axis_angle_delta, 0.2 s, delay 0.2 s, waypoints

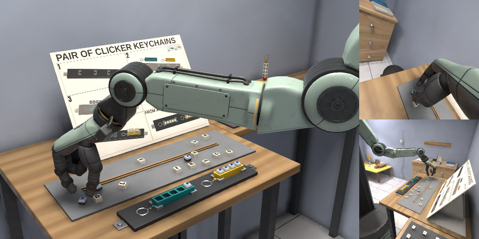R 565 463 46, 0 0 -100, 76 64 0, 9, tips 19 36 149, 21 77 150, 8 52 90, -13 49 79. Base. Camera -148 647 486, 80 -47 -38, -51 -86 0

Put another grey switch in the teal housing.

position: 0.1 0.0 -1.7; rotation: 0.94 0.25 -0.23 0.4; gripper: 0.9; thumb: 0.1 -0.1 0.0; index: 0.1 -0.1 0.0; middle: 0.0 0.0 0.0; ring: 0.0 0.0 0.0
base: 0.0 0.0 0.0
